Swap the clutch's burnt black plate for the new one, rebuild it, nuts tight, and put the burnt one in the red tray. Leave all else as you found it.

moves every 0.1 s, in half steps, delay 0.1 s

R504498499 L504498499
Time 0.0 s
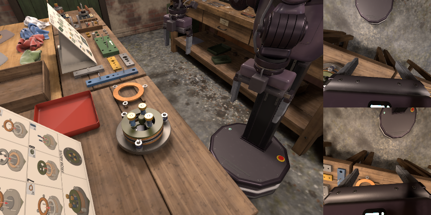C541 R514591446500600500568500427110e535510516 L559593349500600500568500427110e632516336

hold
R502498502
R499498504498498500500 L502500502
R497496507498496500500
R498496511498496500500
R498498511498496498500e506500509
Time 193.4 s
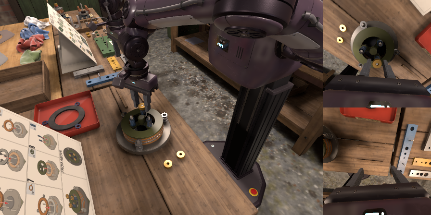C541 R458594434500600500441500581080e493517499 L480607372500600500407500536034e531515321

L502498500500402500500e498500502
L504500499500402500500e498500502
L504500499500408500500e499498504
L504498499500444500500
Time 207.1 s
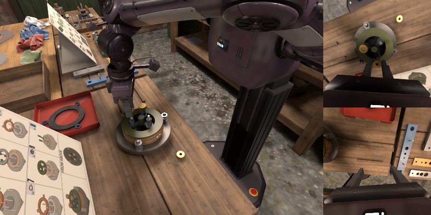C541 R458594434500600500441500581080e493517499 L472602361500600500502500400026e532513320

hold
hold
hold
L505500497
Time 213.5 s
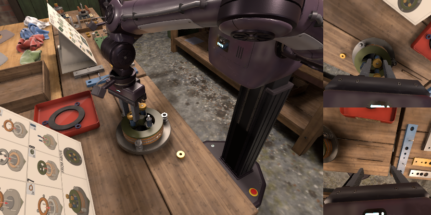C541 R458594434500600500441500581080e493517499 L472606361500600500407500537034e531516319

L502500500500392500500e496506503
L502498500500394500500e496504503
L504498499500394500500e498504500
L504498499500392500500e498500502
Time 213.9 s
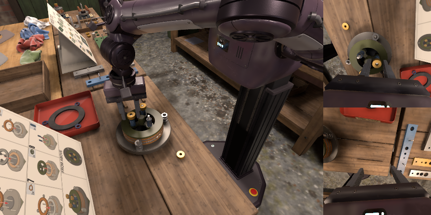C541 R458594434500600500441500581080e493517499 L472606361500600500406500466034e531516319

L504500499500392500500e498502502
L502498500500394500500e499500504
L504500499500394500500e499500504
L504498499500394500500e498504500
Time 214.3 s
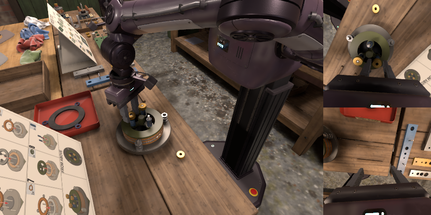C541 R458594434500600500441500581080e493517499 L472606361500600500462500408034e531516319

L504498499500400500466
L502498498500442502500
L502500498500494502500
L504500499500548500500e502486510
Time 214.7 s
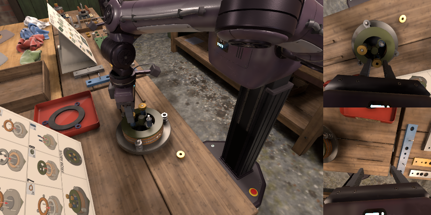C541 R458594434500600500441500581080e493517499 L472606361499600500499500400026e531518318

L504500499500590500500
L504500499500606500500
L504500499500608500500e504474522
L504500497498608500500
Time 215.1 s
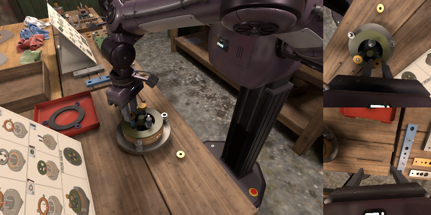C541 R458594434500600500441500581080e493517499 L472606361500600500427500431026e532512321

L504500497498606500500
L504500497498606500500e505476526
L504500497498606500500
L504500497498606500500
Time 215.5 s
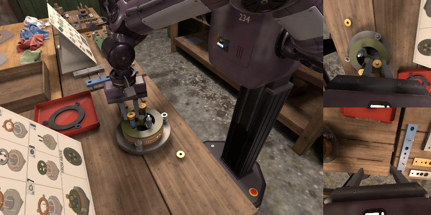C541 R458594434500600500441500581080e493517499 L472606361500600500400500496026e534506325

L504500497500608500500e508474531
L502500498500608500500
L502500498498606502500e502488520
L502500498498606502500e499498506
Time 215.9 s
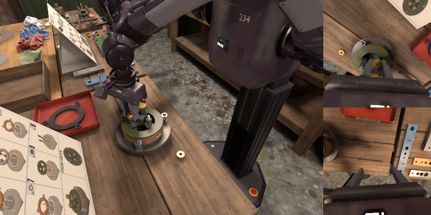C541 R458594434500600500441500581080e493517499 L472606361500600500437500578026e536501330

L502500498500608500500e497500507
L502500498500608500500e497500507
L502500498500606502500e496504503
L502500498500606502500e495508497
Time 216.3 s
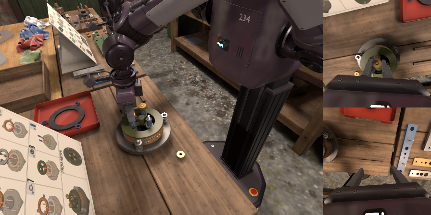C541 R458594434500600500441500581080e493517498 L472606361500600500515500599026e536501331

L502500498500606502500e496506499
L502500500500608502500e496502503
L502500500500608502500e497502505
L502500500500608500500e496504503
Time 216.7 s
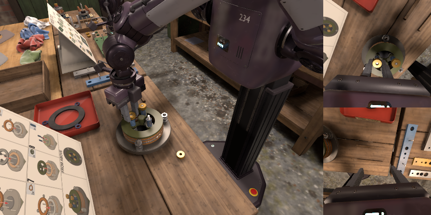C541 R458594434500600500441500581080e493517498 L472606361500600500577500564026e536501331

L502500500498606500500e495504503
L502500500500606502500e497500505
L502500500500608500500e496502503
L502500500500608500500e496506501
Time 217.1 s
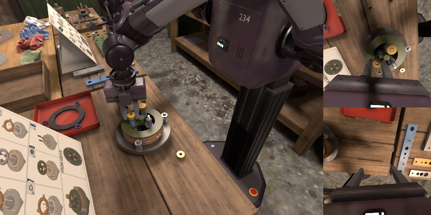C541 R458594434500600500441500581080e493517499 L472606361500600500597500476026e536501331

L502500500500608502500
L504500499500606502500
L504500499500598500500
L504500499500562500500
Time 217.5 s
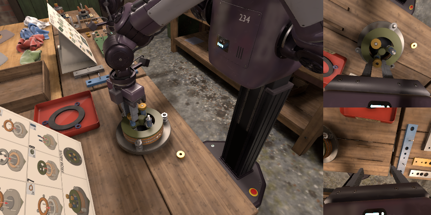C541 R458594434500600500441500581080e493517499 L472606361500600500559500419026e538498336

hold
hold
hold
L504500499500496500515
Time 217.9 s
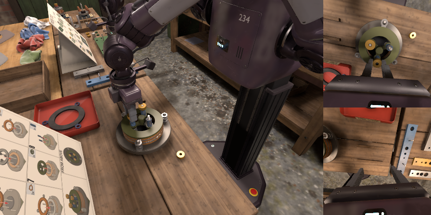C541 R458594434500600500441500581080e493517499 L472606361500600500552500415026e538497336

L504500499500486500509
L504500499500448500500
L504500499500412500500
L504500499500396500500
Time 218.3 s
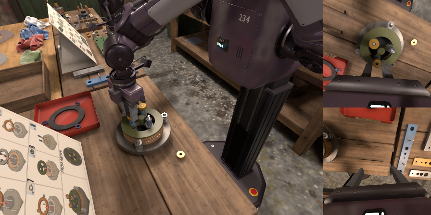C541 R458594434500600500441500581080e493517499 L472606361500600500579500439035e537499333

L502498500500392500500
L502498500500392502500
L502498500500394500500
L502498498500394500500
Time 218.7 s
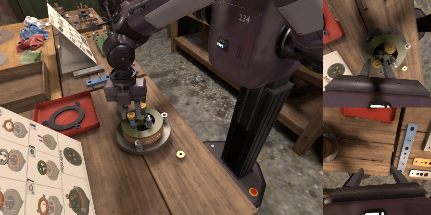C541 R458594434500600500441500581080e493517499 L472606361500600500598500518035e535505327

L502500498500392500500
L504500499500394500500
L504498499500394502500
L502498500500394502500
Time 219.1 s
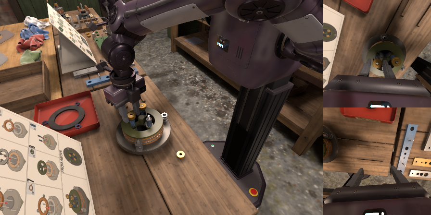C541 R458594434500600500441500581080e493517499 L472606361499600500544500590035e533511321

L504500499500394500500
L504500499500394500500e490524492
L502498500500394500500e494512499
L502498500500394500500e496506503
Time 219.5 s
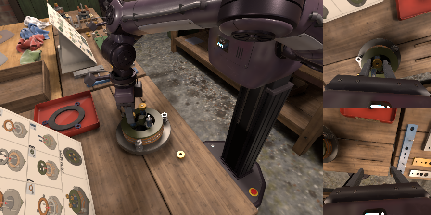C541 R458594434500600500441500581080e493517499 L472606361500600500474500596035e531516319

L504500499500394500500e497500505
L504500499500392500500e496502503
L504498499500392500500e498502502
L504498499500394500500e499500504
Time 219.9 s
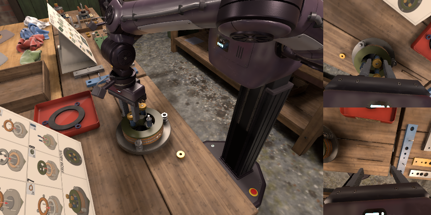C541 R458594434500600500441500581080e493517499 L472606361500600500411500546035e531516319

L502498500500394500500e498502502
L502500500500394500500e499500504
L504500499500394500500e498502502
L504498499500394500500e498502502
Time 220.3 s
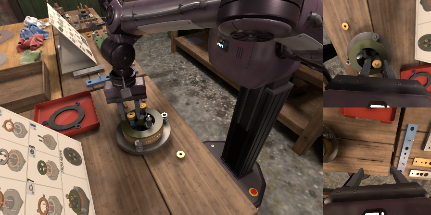C541 R458594434500600500441500581080e493517499 L472606361500600500406500466035e531516319

L504498499500392500500e498500502
L502498500500392500500e496504503
L502500500500394502500e496506501
L504500499500394502500e498506498
